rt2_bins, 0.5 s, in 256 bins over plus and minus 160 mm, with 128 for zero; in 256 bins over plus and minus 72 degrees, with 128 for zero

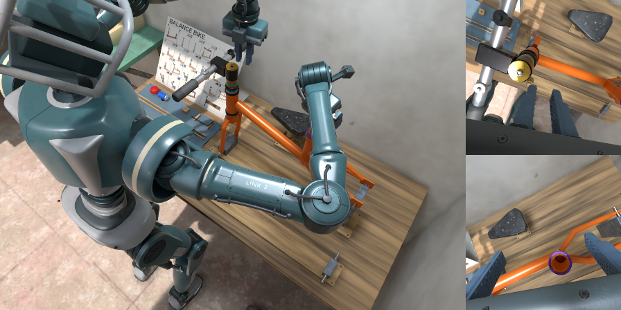R 477 -382 413, 45 -6 -89, -25 -97 -6, 110. L 455 -132 492, 0 0 -100, 14 -99 0, 20. Base. Camera -185 -549 1106, 47 33 -82, 58 -81 0

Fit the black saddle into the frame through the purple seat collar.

0 158 134 122 130 144 95 1 128 128 128 128 128 128 208 128 128 128
